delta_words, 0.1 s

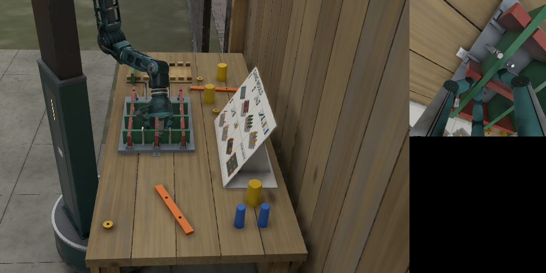R -125 984 1408, -1 100 5, -17 -5 98, 28, tips 0 -9 155, 30 17 154, -21 12 154. Base. Camera 1054, 3 58 82, 100 -5 0

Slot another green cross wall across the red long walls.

R down 2 tipaway 0 close 3t500491499i506504500m498501500 B500500500
